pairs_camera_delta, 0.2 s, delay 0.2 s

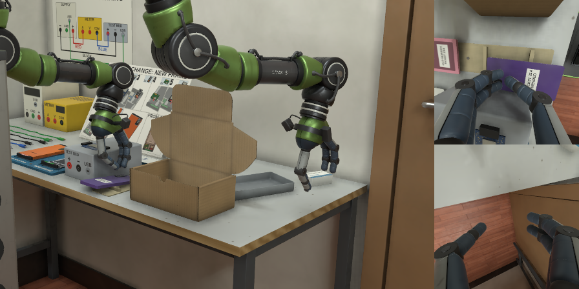R 231 70 1350, 19 86 48, 67 -47 58, 68, tips 0 -43 145, 12 42 146, -12 42 146. L -271 52 1595, 21 94 27, -63 34 -70, 2, tips 0 5 145, 12 -13 147, -12 -14 147. Base. Camera 494, 3 -97 -24

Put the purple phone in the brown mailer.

R: position x=+0 y=+0 z=+0 grip=+1 thumb thumb_x=+0 thumb_y=+0 thumb_z=+0 | L: position x=+0 y=+0 z=+0 grip=+102 thumb thumb_x=+0 thumb_y=+62 thumb_z=+3 index index_x=+0 index_y=-53 index_z=+2 middle middle_x=+0 middle_y=-53 middle_z=+2 | base forward=+0 left=+0 turn_left=+0.0
